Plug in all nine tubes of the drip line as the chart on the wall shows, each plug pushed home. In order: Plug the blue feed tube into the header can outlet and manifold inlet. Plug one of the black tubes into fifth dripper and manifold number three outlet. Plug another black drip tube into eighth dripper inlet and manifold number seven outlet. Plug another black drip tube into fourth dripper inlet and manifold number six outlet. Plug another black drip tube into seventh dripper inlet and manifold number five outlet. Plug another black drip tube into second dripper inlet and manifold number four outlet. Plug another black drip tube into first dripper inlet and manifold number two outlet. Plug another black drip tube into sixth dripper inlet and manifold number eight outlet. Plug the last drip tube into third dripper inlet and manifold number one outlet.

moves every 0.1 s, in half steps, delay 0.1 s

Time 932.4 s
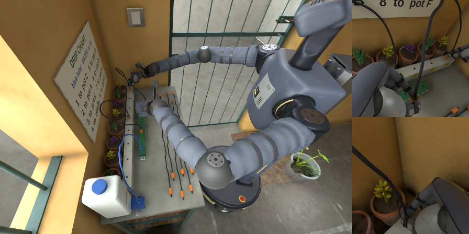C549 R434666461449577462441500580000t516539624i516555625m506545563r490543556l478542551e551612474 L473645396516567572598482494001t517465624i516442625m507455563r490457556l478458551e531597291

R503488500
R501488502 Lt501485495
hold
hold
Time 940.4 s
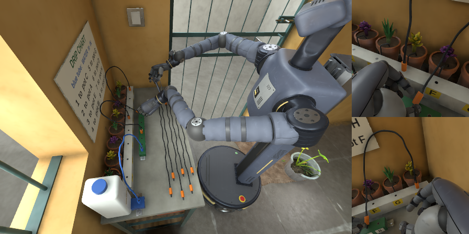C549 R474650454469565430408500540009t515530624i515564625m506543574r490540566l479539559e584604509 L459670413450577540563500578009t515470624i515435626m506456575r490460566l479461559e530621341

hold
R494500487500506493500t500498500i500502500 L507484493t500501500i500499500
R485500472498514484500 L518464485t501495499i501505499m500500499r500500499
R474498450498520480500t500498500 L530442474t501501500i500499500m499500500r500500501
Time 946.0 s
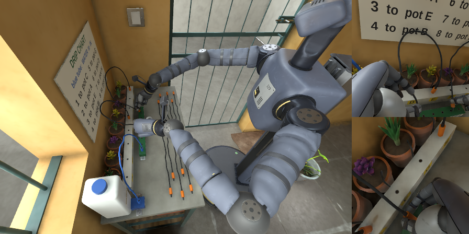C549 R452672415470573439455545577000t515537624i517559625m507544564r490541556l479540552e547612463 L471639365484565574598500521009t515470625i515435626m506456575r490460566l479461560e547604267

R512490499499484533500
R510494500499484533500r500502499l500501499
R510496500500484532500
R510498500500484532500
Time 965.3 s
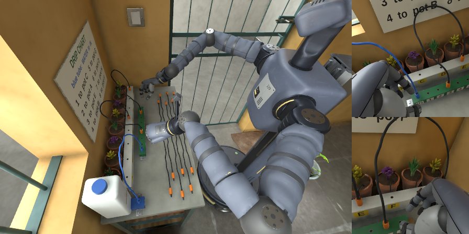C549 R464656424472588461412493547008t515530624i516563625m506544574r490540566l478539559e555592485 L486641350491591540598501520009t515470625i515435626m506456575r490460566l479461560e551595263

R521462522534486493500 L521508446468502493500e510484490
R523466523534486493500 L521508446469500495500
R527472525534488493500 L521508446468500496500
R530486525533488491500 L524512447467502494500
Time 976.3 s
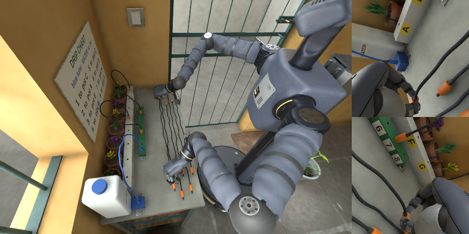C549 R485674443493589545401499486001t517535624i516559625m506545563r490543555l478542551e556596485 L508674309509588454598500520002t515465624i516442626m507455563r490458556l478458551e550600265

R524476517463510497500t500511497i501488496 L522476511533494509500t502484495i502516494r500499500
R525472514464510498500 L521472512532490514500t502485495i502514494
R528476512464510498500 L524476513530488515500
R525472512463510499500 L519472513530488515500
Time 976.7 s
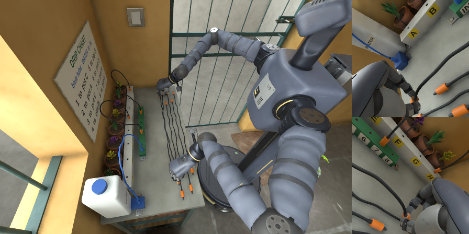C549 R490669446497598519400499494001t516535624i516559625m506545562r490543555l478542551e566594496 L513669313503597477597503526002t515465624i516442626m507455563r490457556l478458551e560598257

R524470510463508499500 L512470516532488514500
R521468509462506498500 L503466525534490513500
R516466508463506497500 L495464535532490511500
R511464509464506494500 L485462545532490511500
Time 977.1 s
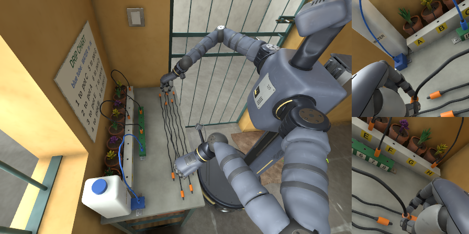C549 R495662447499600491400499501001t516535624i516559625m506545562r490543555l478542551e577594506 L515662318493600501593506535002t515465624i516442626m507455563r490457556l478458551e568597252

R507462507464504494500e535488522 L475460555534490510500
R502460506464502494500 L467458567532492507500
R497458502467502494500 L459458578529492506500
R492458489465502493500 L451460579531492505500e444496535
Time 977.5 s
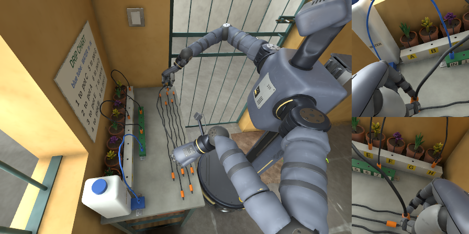C549 R497655447502594467400503504001t516535624i516559625m506545562r490543555l478542551e585592510 L511655328486596522590503543002t515465624i516442626m507455563r490457556l478458551e564596253

R490462475464504491500 L444462574533490506500t502484494i502516494e449492536
R490468468464504491500 L441468569533490506500t503481493i503519493
R491476470467504491500 L440474567532488504500t503478491i504522491
R489484471475506493500 L434482566523486501500t504476490i505525489
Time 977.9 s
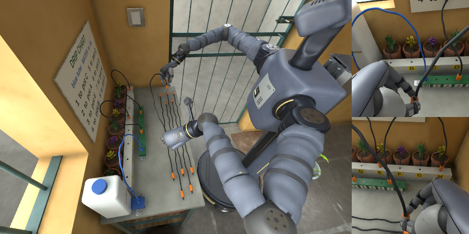C549 R495645442506580441401511505001t516535624i516559625m506545562r490543555l478542551e586593510 L498645348479586546587495549001t516465624i516442626m507455563r490457556l478458551e553596262

R484486474488506496500t500512496 L425486567511486502500t503478491i504523490
R482492481498506497500 L417492566501484502500t502486496i502515495e429500587
R478496486500508497500e475486488 L411498558498480501500t502485495i503516494e436500589
R476498490503510493500 L410512549497478507500t502482493i502519492e446508590
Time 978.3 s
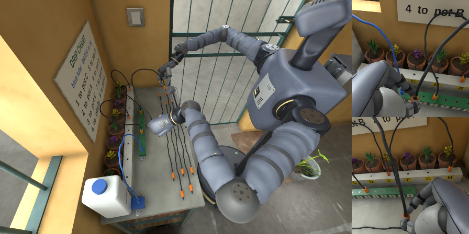C549 R493642437506573432401515507001t516535624i516559625m506545562r490543555l478542551e582594509 L484642362474581553582490556001t516464624i517442626m507455563r490457556l478458551e539597276

R478500489503510490500 L412530542497480510500t503479492i504522491e457516584
R479502491503506490500 L417550532496486512500t503476490i505525489
R479504491 L423564523496492512500t503473488i505527487
R482504488502502499500 L436570513498496511500t503471486i506530485
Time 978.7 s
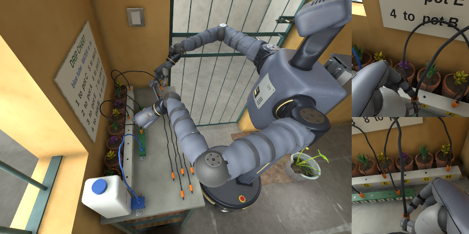C549 R487642434506574433403521514001t516536624i516559625m506545562r490543555l478542551e577591505 L461648373462580546573496569001t516464624i516442626m507455563r490457556l478458551e529601294

R486504488 L449566507499500508500t503471487i506531484e494534536
R490500490 L462548502499500506500e495520528
R495500493t499511496 L476530500
R499500496 Lt502474489i505529487
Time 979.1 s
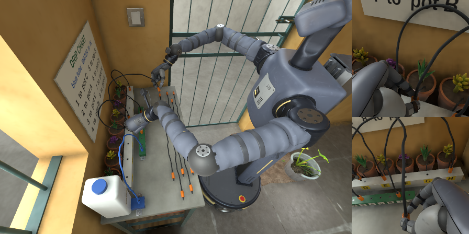C549 R484642432506574433403522515001t516536624i516559625m506545562r490543555l478542551e573591503 L449661375457578544572500570001t516464624i516442626m507455563r490457556l478458551e527608303

L499504498t501482494i503521492r500500499
L500500497t501487496i503516494
Lt501486496i503517494
Lt501485495
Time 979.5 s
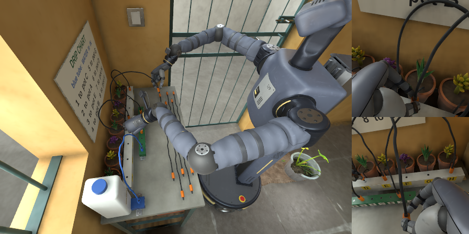C549 R484643431506574433403521515001t514536624i516559625m506545562r490543555l478542551e573592502 L448662375456578544571501570001t515465624i516442626m507455563r490457555l478458551e527609304

hold
L502500499
hold
hold
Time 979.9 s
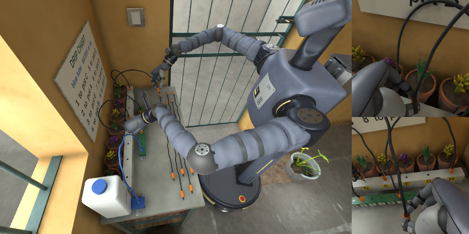C549 R484643431506574433403521515001t514536624i516559625m506545562r490543555l478542551e573592502 L448663375456578544571501570002t515465625i516442626m507455563r490457555l478458551e527609304

hold
L501508502500500503500
L505514504499500506500
L504512502
R500500500 L499506498
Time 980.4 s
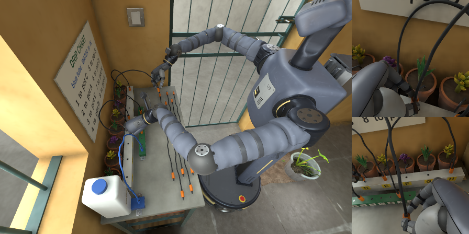C549 R484643431506574433403521515001t514536624i516559625m506545562r490543555l478542551e573592502 L448664376455578544571502570002t515465625i516442626m507455563r490457555l478458551e528610305

L495504496
Rt502511497 L497506495
L498506497
L499508498
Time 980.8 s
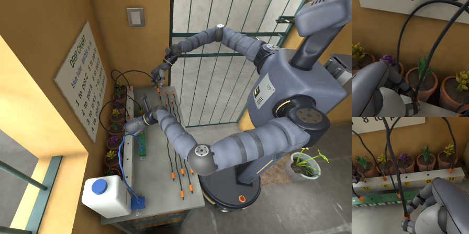C549 R484643432506574433403521515001t514536624i516559625m506545562r490543555l478542551e573592502 L448666375454577544571503570002t515465625i516443626m507455563r490457555l478458551e528611304

hold
Lt502481493i504520492
Lt502478492i504523490
L500504500t502476490i503526488
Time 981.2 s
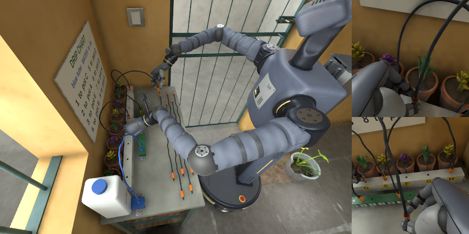C549 R484643432506574433403521515001t515535624i516559625m506545562r490543555l478542551e573592502 L448666375454577544571503570001t516465624i518442626m507455563r490457555l478458551e528611305

Lt502473489i501528486
Lt503471487i504531484
Lt503469486i506532483
Li506532484
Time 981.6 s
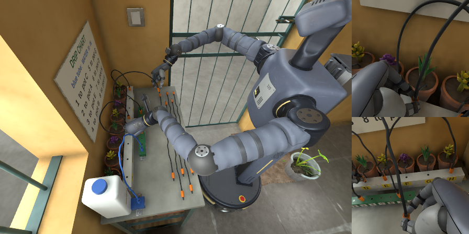C549 R484643431506574433403521515001t515535624i516559625m506545562r490543555l478542551e573592502 L448666375454577544571503570001t515465624i516443626m507455563r490457555l478458551e528611305

hold
hold
L502506499t504465483i507536480
L503512498t504464482i507537479
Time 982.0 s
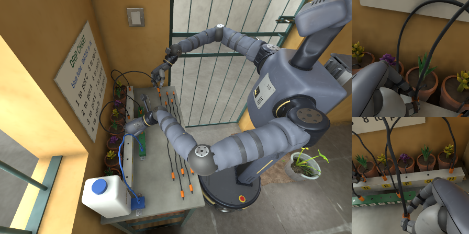C549 R484643431506574433403521515001t515535624i516559625m506545562r490543555l478542551e573592502 L448666375454577544571503570001t515464624i516443626m507455563r490457555l478458551e528611305

L503518498
L502522499
L501518502
hold
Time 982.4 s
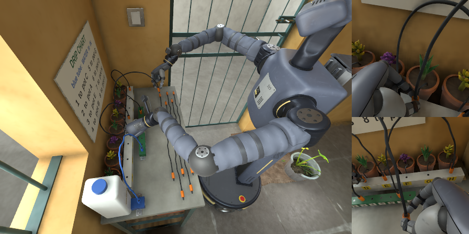C549 R484642431506574433403521515001t515535624i516559625m506545562r490543555l478542551e573592502 L448667374453577544571503570000t516464624i516443626m507455563r490457555l478458551e528612304

hold
L502516499
hold
hold
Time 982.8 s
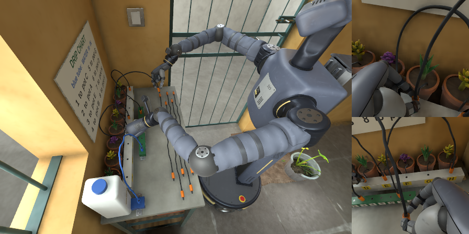C549 R484642431506574433403521515001t515535624i516559625m506545562r490543555l478542551e573592502 L448667374453577544571503570000t516464624i516443626m507455563r490457555l478458551e528613304

hold
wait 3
L500510500
L500504500t503472488i506530485m500500502r500501502l500501501
L500502500t501489496i502512495m500501507r500502506l501501503
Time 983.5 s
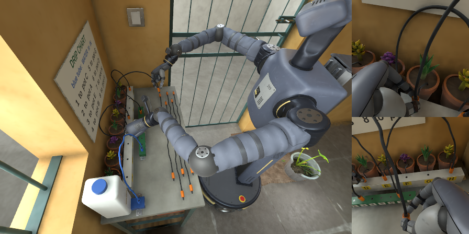C549 R484642431506574433403521515001t515535624i516559625m506545562r490543555l478542551e573592502 L448667374454577544571503570000t516464624i516443626m507455563r490457555l478458551e528613304

L500502500t500503500i500497499m500503508l501502507
L500500500t499505500i499495499m499501508r500501507
L500496500t499505500i499495499r500501505
L497488502503500498500i499496500m500500502r500501503l500500502
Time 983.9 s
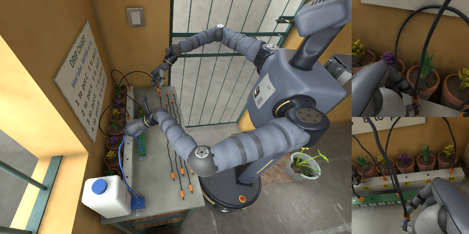C549 R484643432506574433403521515001t515535624i516559625m506545562r490543555l478542551e573592502 L448667374454577544571503570005t515468624i516439625m506457572r490459563l479461557e528612304

L496482505505500497500t500501500i500499500m500500502r500500502l500500502e496484501
L498486504
Lt500499500
hold
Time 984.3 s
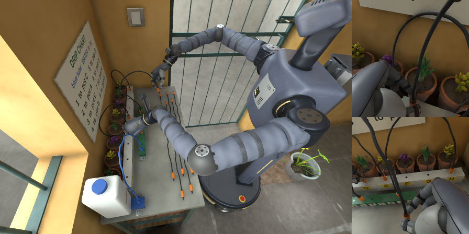C549 R484643432506574433403521515001t515535624i516559625m506545562r490543555l478542551e573592502 L448665375455577545571500570008t515470624i516437625m506457574r490460566l478461560e528610304

hold
L502498499t500496500i500504500
L503498498t500496500
Lt500496500i500504500
Lt500496500i501504500
Lt500496500i501504500
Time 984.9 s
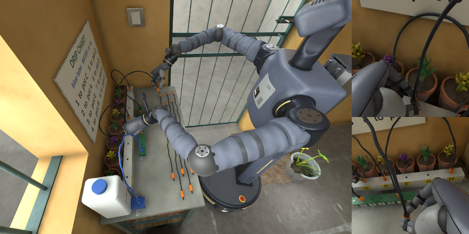C549 R484643431506574433403521515001t515535624i516559625m506545562r490543555l478542551e573592502 L448664375455577545571500570002t515465624i516441625m506457575r490460566l478461560e528610304

L500502500t500496500i501504500
L498504501t500496500i499500500
L498508501t500494498i500506498m500500499
L500516500t502483493i503518493m500500497r500500497l501500498
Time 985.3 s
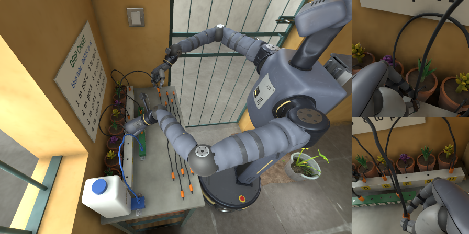C549 R484643431506574433403521515001t515535624i516559625m506545562r490543555l478542551e573592502 L448665375455577545571500570000t515462625i516443626m506457575r490460566l478461560e528610304

L502522499t503473488i506528487
L502530499t503471486i506529485m500500497r500500497l501500497
L503538498m500500497r500500497
L503544498i506529485m500500497r500500497l501500498
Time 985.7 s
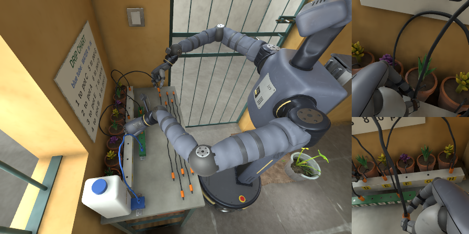C549 R484642431506574433403521515001t515535624i516559625m506545562r490543555l478542551e573592502 L448665375454576546571501570000t516461624i516445625m506457572r490460563l479461557e528611304

L500546497m500500497r500500497l500500498
L502544496m500500497r500500497l500500498
L500540497
L499524498m500500497r500499497l500499498
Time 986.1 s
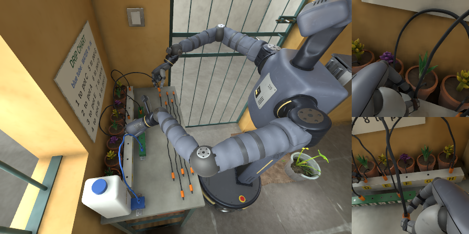C549 R485642432506574433403521515001t515535624i516559625m506545562r490543555l478542551e573592502 L448667375453575546572501570000t516461624i517445625m506456568r490460560l479461555e528613304

L499508498
L497498500m500500497l500499498e499490498
L499492498e497486500
L499492498m500499498r500499499l500499499
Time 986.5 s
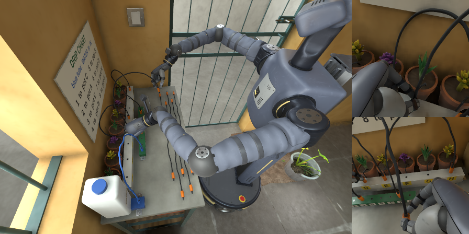C549 R484643432506574433403521515001t515535624i516559625m506545562r490543555l478542551e573592502 L448666375455577546572500570000t516461624i516445625m506456565r490459557l478460552e528612304

hold
Lr499499499l500499499
Lr499498499
L500496500t503471486r500499500
